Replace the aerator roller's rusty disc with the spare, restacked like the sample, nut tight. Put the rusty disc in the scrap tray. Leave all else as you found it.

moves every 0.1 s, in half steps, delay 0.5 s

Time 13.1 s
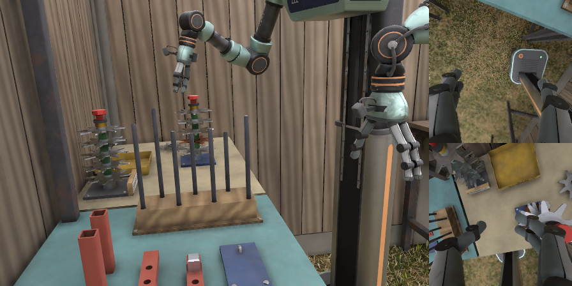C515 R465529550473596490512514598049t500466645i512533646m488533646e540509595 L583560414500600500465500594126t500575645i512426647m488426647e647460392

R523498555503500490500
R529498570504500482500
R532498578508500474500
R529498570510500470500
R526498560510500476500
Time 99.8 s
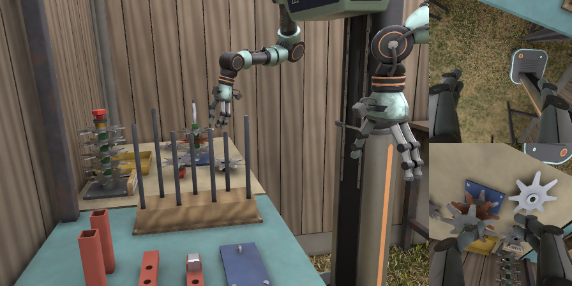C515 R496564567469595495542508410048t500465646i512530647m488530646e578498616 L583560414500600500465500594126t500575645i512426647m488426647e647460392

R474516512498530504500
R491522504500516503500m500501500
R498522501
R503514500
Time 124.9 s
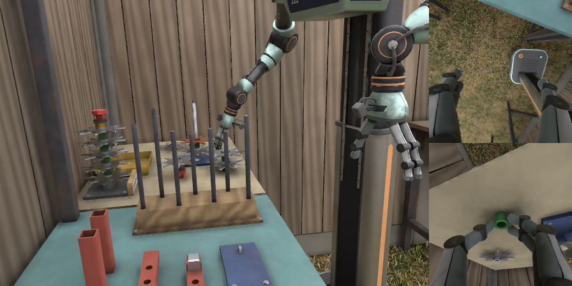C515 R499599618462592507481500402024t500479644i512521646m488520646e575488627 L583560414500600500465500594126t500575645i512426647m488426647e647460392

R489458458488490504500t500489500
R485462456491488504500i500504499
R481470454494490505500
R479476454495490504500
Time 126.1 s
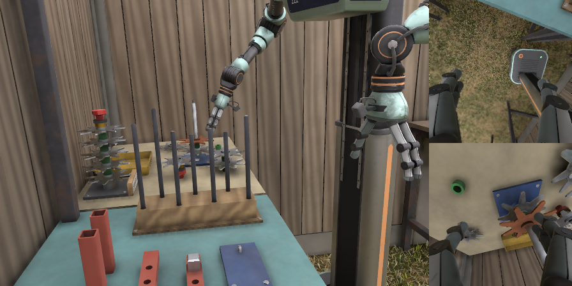C515 R491576596456589488499486401114t500434646i512565646m488564647e566473638 L583560414500600500465500594126t500575645i512426647m488426647e647460392

R471508464506494501500
R475508469504496502500
R483510480503498500500
R490514490501498502500
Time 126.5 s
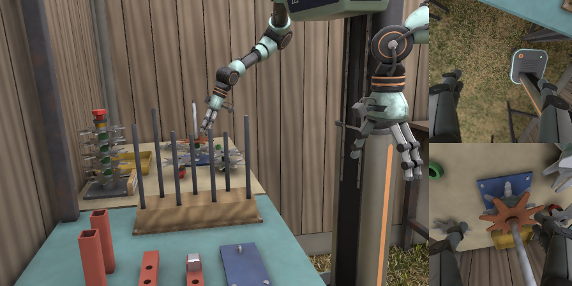C515 R484575586455589490505491400114t500433646i512565646m488564647e570487629 L583560414500600500465500594126t500575645i512426647m488426647e647460392

R496520495
R500524500500500500500
R501522502
R501520502
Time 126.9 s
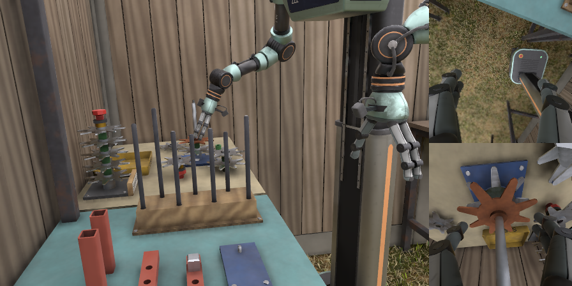C515 R478577579455589492508496400114t500433646i512565646m488564647e570499617 L583560414500600500465500594126t500575645i512426647m488426647e647460392

R501516502
R501512502
hold
hold
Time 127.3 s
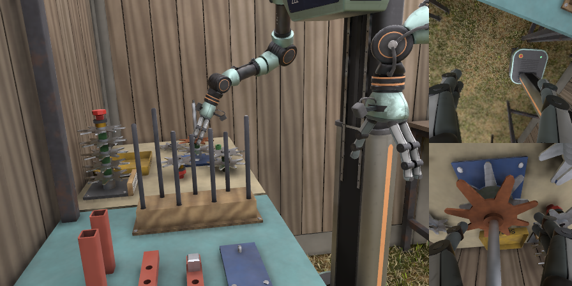C515 R476581576454589493510497401114t500433646i512565646m488564647e570502612 L583560414500600500465500594126t500575645i512426647m488426647e647460392

hold
Rt500510500i500491500m500493500
R501500502500498500500t500513500i500488500m500489500
Rt500512500i500488500m500489500
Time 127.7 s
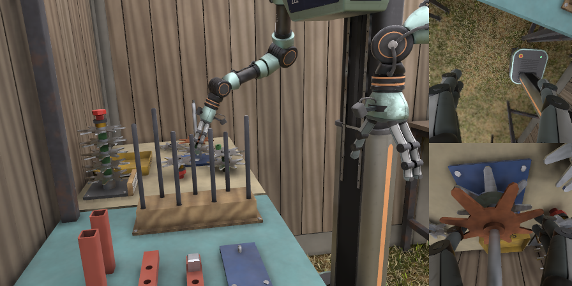C515 R476585576455589493509497400114t500433646i512565646m488564647e571504610 L583560414500600500465500594126t500575645i512426647m488426647e647460392

R500498500500500500500t500507500i500488500m500489500
R500498500t500503500i500488500m500502500
Rt500499501i500497501m500497501
Rt500507502i500496501m500491501
Rt500513502i500491501m500486501
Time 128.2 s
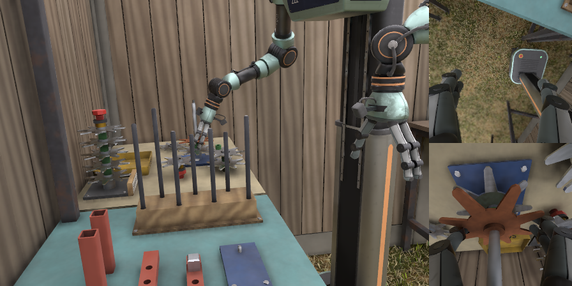C515 R476585576455589492510497401097t500443646i512556646m488557647e571504610 L583560414500600500465500594126t500575645i512426647m488426647e647460392

Rt500514501i500489500
Rt500518499i500485499m500483499
hold
Rm500483499
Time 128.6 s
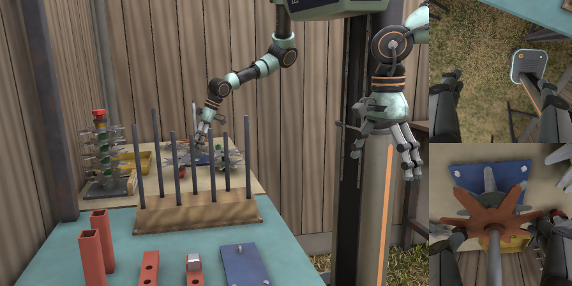C515 R476585576455589493510497401093t500443646i512550647m488556647e571504610 L583560414500600500465500594126t500575645i512426647m488426647e647460392

Ri500489500m500484500
R500498500
R500494500500500497500
R500488500501500492500
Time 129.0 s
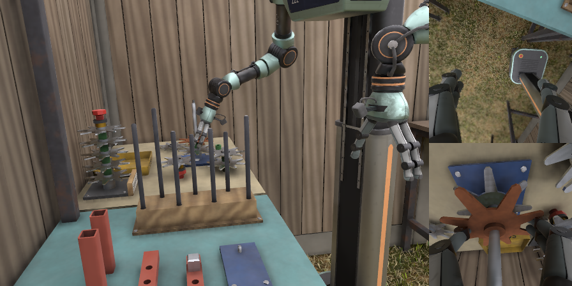C515 R476585576455589493510497401087t500445646i512547647m488553647e571504610 L583560414500600500465500594126t500575645i512426647m488426647e647460392

R500486500500500490500
R500484500500500490500
R500488500
hold
hold
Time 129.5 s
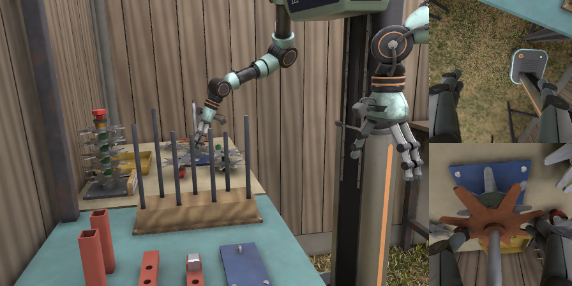C515 R476585576456589493510497401087t500445645i512546646m488552646e570504610 L583560414500600500465500594126t500575645i512426647m488426647e647460392

R500482500502502499500t500520500i500487499m500481500
R500464500500504497500t500528498i500482498m500476499
R500438500500508497500t500529498i500481498m500475499
R500420500500512500500
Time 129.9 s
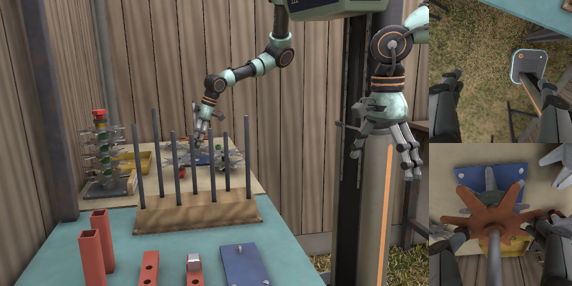C515 R476583576462592493510496401086t500445645i512545647m488552646e567504611 L583560414500600500465500594126t500575645i512426647m488426647e647460392

R500404500501516502500m500474499
R500392500500518500500
R499386498500520500500
R499388498500520500500
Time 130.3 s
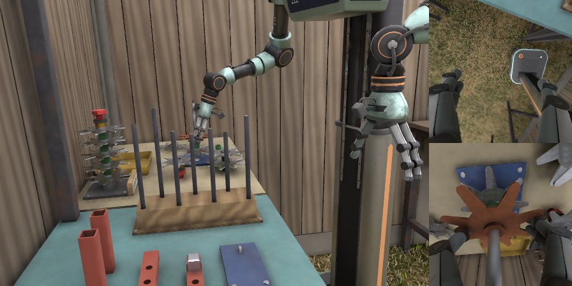C515 R476580576463593494508497400085t500446645i512545647m488552646e567503612 L583560414500600500465500594126t500575645i512426647m488426647e647460392

R500402500500516500500
R494420499500514500500
R473450497501512502500
R446474494502508503500
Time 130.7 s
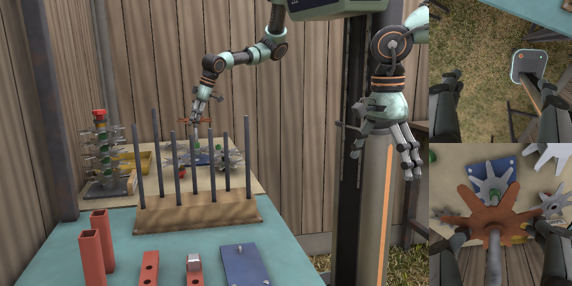C515 R476561576462593498497497400084t500446645i512544646m488552646e562494623 L583560414500600500465500594126t500575645i512426647m488426647e647460392

R419490490501508504500
R399496487501508504500
R391506483501510504500
R393516482502512506500
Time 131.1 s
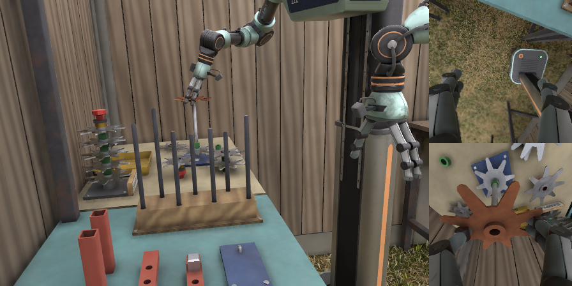C515 R475543576462593502486496401084t500446645i512544647m488552646e549478634 L583560415500600500465500594126t500575645i512426647m488426647e647460392

R397530481503514508500
R403540482503516510500
R408552483505518514500
R414560484507520517500
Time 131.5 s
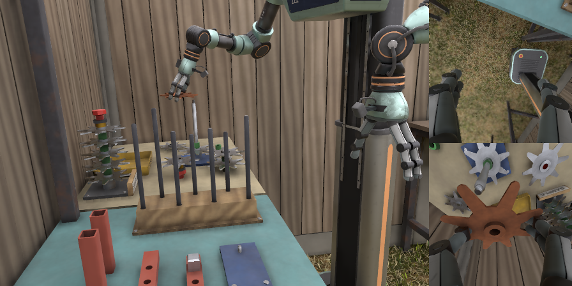C515 R459538575460592505478496402084t500446645i512544647m488552646e545495619 L583560415500600500465500594126t500575645i512426647m488426647e647460392

R411562483510520520500
R411554483510518520500
R413546486507516517500
R421534490507512512500
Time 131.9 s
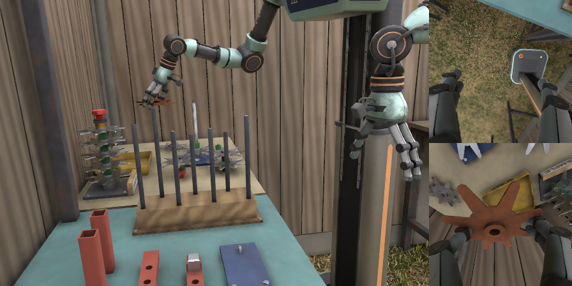C515 R436545571457590510469496405084t500446645i512544647m488552646e534507595 L583560414500600500465500594126t500575645i512426647m488426647e647460392

R436524494504508509500
R456516497
R480508500
R494500502
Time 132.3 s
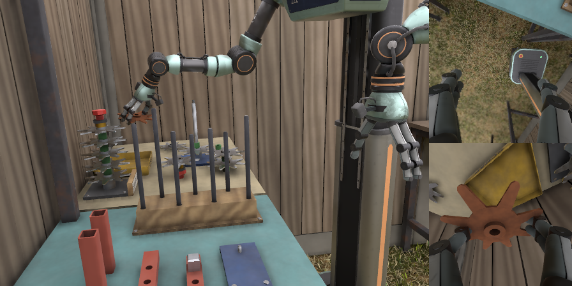C515 R419556568450584520458497409084t500446645i512544647m488552646e523507575 L583560414500600500465500594126t500575645i512426647m488426647e647460392

R502496503501500502500
hold
hold
hold
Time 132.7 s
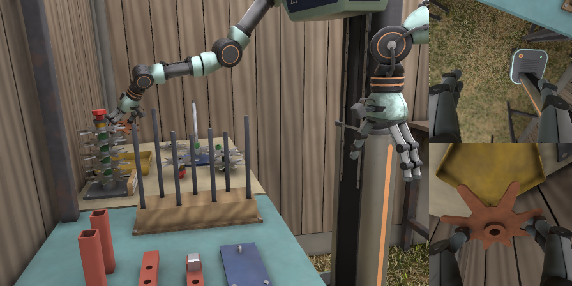C515 R402564565446580527451497413084t500446645i512544647m488552646e510499565 L583560414500600500465500594126t500575645i512426647m488426647e647460392

hold
hold
R504494502
hold
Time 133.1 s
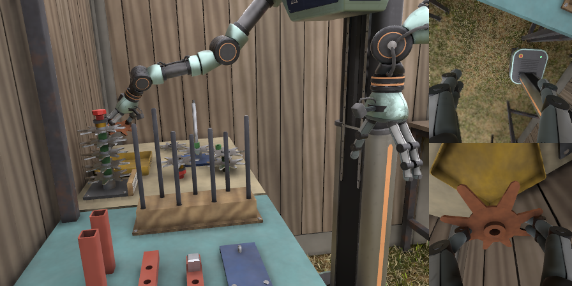C515 R401565565445579528451497413084t500446645i512544647m488552646e509498564 L583560414500600500465500594126t500575645i512426647m488426647e647460392

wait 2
R503498500 L503500500e500504500
R503506500e500512500 L503510500e500512500
R503520500e500526500 L503524500e500526500
R504534502e499538498 L501536502e504544505
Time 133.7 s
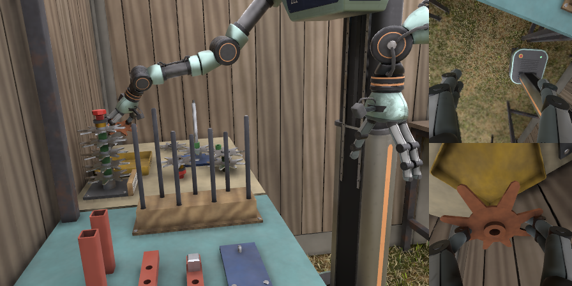C515 R401564565445579528451497413084t500446645i512544647m488552646e509498564 L583560414500600500465500594126t500575645i512426647m488426647e647460392

R503546500e498540497 L501548502e515566521
R503550500e495540496 L503552500e519574526
R503544500e496538498 L503548500e513564521
R501538502e499540498 L503542500e504552509
R503536500e499540498 L501538502e499542498
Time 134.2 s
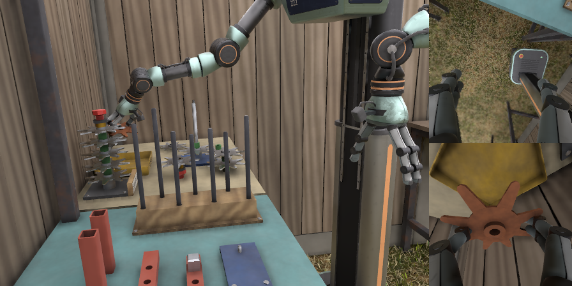C515 R402566565445579528451497413084t500446645i512544647m488552646e509501564 L583562414500600500465500594126t500575645i512426647m488426647e647462392

R503534500e500542500 L501536502e495536494
R503536500e500542500 L502538503e496538495
R503540500e499542498 L504542502e501546502
R501536502e499540498 L503540500e500542500
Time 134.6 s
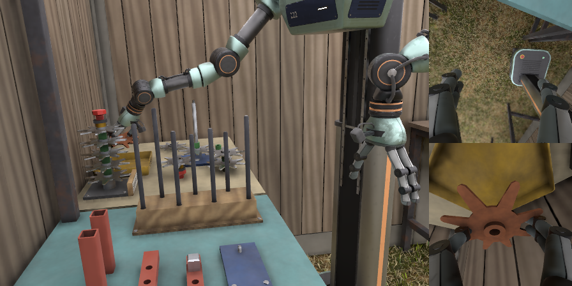C515 R402578565445579528451497413084t500446645i512544647m488552646e509509564 L583574414500600500465500594126t500575645i512426647m488426647e650476396

R503532500e500542500 L503534500e489528485
R503520500e502540503 L503522500e476504468
Le482496479
R501496502
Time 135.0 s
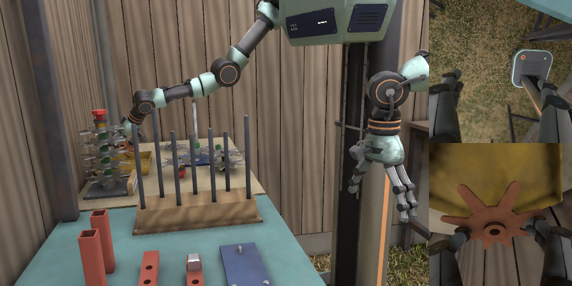C515 R402586565445579528451497413084t500446645i512544647m488552646e509518564 L583581414500600500465500594126t500575645i512426647m488426647e650485396

L503498500
hold
hold
R504512499
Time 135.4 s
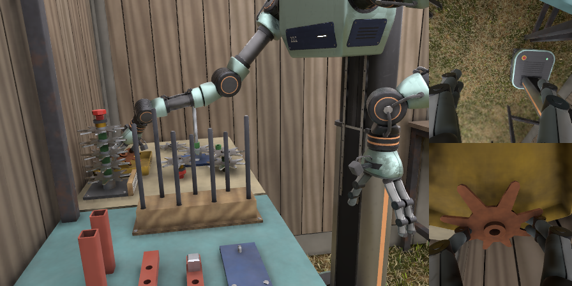C515 R402594565445579528451497413084t500446645i512544647m488552646e509528564 L583589414500600500465500594126t500575645i512426647m488426647e648490393

R504526499
R506528498
R506520498
R506510498
